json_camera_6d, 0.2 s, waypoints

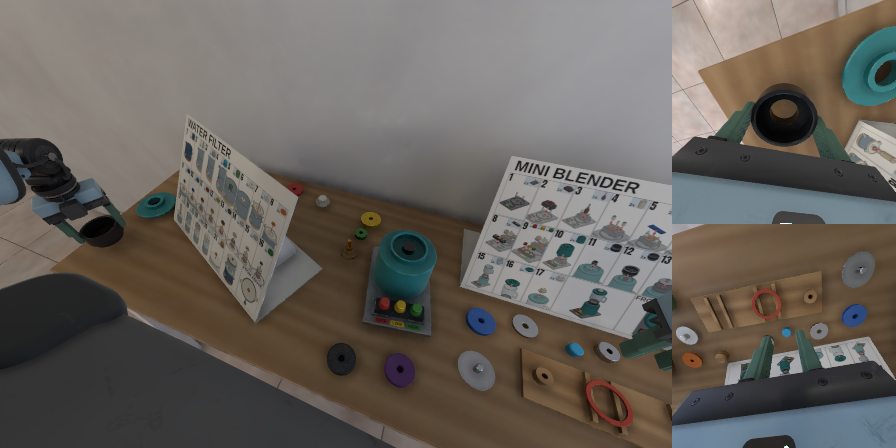R 445 186 373, 0 67 75, -94 -27 23, 33. L -584 13 651, 0 67 74, 78 -46 42, 78. Base. Head 22 48. Camera 556, 0 -67 -74
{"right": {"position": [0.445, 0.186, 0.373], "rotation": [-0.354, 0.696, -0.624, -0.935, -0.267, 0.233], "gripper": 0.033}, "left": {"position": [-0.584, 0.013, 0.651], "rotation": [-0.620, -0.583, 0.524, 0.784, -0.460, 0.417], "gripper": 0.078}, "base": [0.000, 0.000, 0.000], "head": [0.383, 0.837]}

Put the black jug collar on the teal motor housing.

{"right": {"position": [0.445, 0.186, 0.373], "rotation": [-0.354, 0.697, -0.624, -0.935, -0.267, 0.233], "gripper": 0.033}, "left": {"position": [-0.575, -0.004, 0.611], "rotation": [-0.614, -0.582, 0.533, 0.789, -0.455, 0.413], "gripper": 0.072}, "base": [0.000, 0.000, 0.000], "head": [0.383, 0.836]}
